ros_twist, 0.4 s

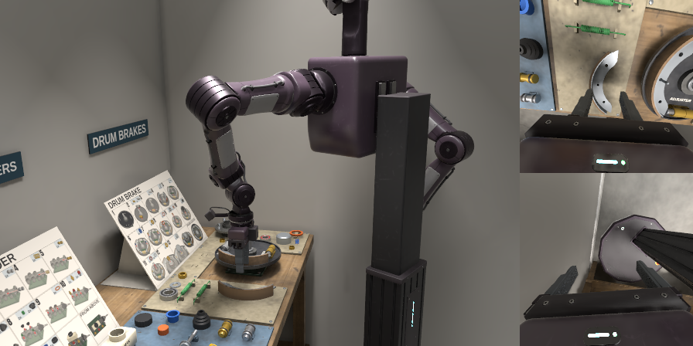R 25 -232 727, 0 -1 -100, -71 71 -1, 110. L 184 339 949, 0 0 -100, 52 -86 0, 49. Base. Camera -675 1167 1502, 67 -71 -24, -73 -68 -2

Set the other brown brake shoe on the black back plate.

right_twist: {linear: {x: 0.000, y: -0.001, z: 0.000}, angular: {x: 0.00, y: 0.00, z: 0.00}}
right_gripper: {position: 0.110}
left_twist: {linear: {x: -0.042, y: 0.037, z: -0.071}, angular: {x: 0.00, y: 0.00, z: 0.02}}
left_gripper: {position: 0.049}
cmd_vel: {linear: {x: 0.000, y: 0.000}, angular: {z: 0.000}}
